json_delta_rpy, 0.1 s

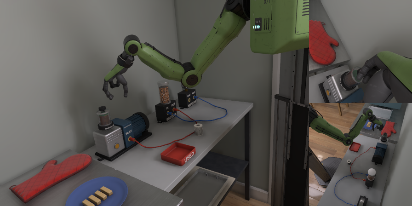R 577 -330 290, -8 -9 -99, 90 -44 -3, 48, tips 15 15 124, 23 78 125, 6 79 125, -10 40 66. Base. Camera 696 637 560, -26 -91 -32, -94 31 -13

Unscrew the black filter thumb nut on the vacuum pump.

{"arm": {"position": {"x": 17.9, "y": -16.6, "z": -1.0}, "rotation": {"roll": 1.5, "pitch": -1.5, "yaw": -3.3}}}
